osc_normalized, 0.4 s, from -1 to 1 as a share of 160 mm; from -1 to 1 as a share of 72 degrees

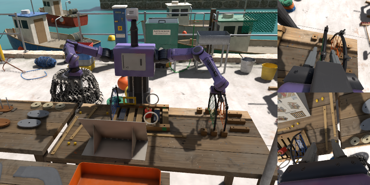R 487 -353 346, 0 0 -100, -1 -100 0, 50. L 343 629 244, -64 0 -77, 0 100 0, 44. Base. Camera 1839 289 1033, -88 -13 -46, -13 99 -2

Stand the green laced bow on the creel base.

[0.000, 0.000, 0.000, 0.000, 0.000, 0.000, -0.06, 0.000, 0.000, -0.007, 0.000, 0.000, 0.000, 0.90, 0.000, 0.000, 0.000]
